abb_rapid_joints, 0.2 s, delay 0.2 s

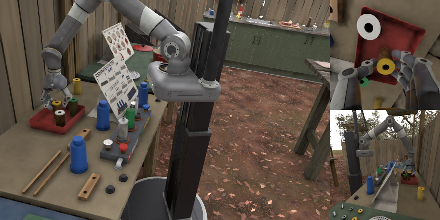R joints 30 55 14 94 -31 39 -5, 603 -196 100, 0 0 -100, 99 -16 0, 42, tips 0 -32 176, 30 26 177, 0 33 179, -30 26 177. Torso joints 931. Base. Camera 406 1116 813, -25 -84 -48, -97 22 12
MoveAbsJ [30.3,55.3,14.0,94.0,-31.3,38.7,-5.0], vmax, fine, tool0;
g_MoveTo 41.7;
Set_thumb [0.0,-31.9,175.6];
Set_index [30.3,26.4,177.3];
Set_middle [0.0,33.1,178.6];
Set_ring [-30.3,26.5,177.0];
Set_torso [930.8];
Set_base [0.0,0.0,0.0];

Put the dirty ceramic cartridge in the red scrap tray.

MoveAbsJ [30.2,55.9,13.7,94.0,-31.3,37.8,-4.7], vmax, fine, tool0;
g_MoveTo 27.0;
Set_thumb [0.0,-26.5,173.9];
Set_index [30.3,26.1,177.2];
Set_middle [0.0,24.4,176.8];
Set_ring [-30.3,27.0,176.9];
